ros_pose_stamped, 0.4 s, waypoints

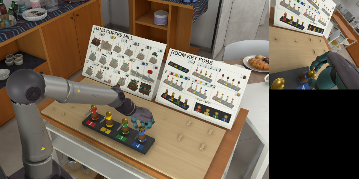R 498 -60 943, 0 0 -100, 87 -49 0, 21, tips 15 28 124, 24 64 126, 6 64 126, -10 40 65, -21 39 59. Base. Camera -104 -610 1783, 56 55 -61, 69 -72 -1
pose: {position: {x: 0.4975, y: -0.0595, z: 0.9434}, orientation: {x: -0.864, y: -0.504, z: 0.002, w: 0.001}}
gripper: {position: 0.0206}
thumb: {thumb_x: 0.0148, thumb_y: 0.0283, thumb_z: 0.1244}
index: {index_x: 0.0240, index_y: 0.0636, index_z: 0.1258}
middle: {middle_x: 0.0061, middle_y: 0.0643, middle_z: 0.1256}
ring: {ring_x: -0.0096, ring_y: 0.0400, ring_z: 0.0654}
little: {little_x: -0.0210, little_y: 0.0387, little_z: 0.0594}
base: {forward: 0.0000, left: 0.0000, turn_left: 0.000}

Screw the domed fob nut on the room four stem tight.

pose: {position: {x: 0.4971, y: -0.0591, z: 0.9428}, orientation: {x: -0.867, y: -0.498, z: 0.002, w: 0.001}}
gripper: {position: 0.0029}
thumb: {thumb_x: 0.0178, thumb_y: 0.0514, thumb_z: 0.1155}
index: {index_x: 0.0221, index_y: 0.0514, index_z: 0.1210}
middle: {middle_x: 0.0060, middle_y: 0.0531, middle_z: 0.1204}
ring: {ring_x: -0.0096, ring_y: 0.0400, ring_z: 0.0624}
little: {little_x: -0.0201, little_y: 0.0388, little_z: 0.0562}
